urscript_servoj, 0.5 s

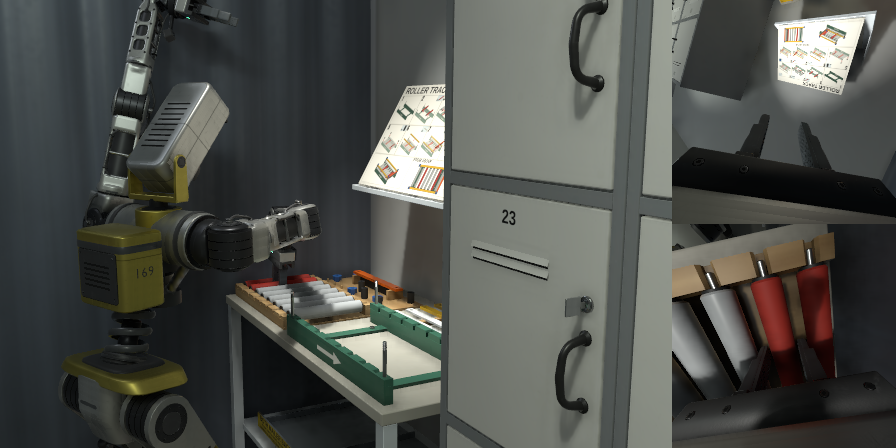R joints 92 -8 -99 50 -81 75 -97, 526 99 31, 7 13 -99, 42 89 15, 38. L joints 168 -7 129 17 112 102 163, 312 43 757, 40 -87 -28, 88 45 -13, 41. Torso joints 356. Camera -980 -1346 551, 76 62 -16, 63 -78 -1
servoj([1.6034, -0.1440, -1.7364, 0.8704, -1.4191, 1.3126, -1.6989]) # right
rq_move(167) # right
servoj([2.9254, -0.1135, 2.2457, 0.3032, 1.9491, 1.7804, 2.8476]) # left
rq_move(161) # left
set_torso([0.356])

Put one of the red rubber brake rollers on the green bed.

servoj([1.6166, -0.1403, -1.7297, 0.8789, -1.4143, 1.3231, -1.6941]) # right
rq_move(255) # right
servoj([2.9280, -0.1158, 2.2456, 0.3076, 1.9490, 1.7814, 2.8464]) # left
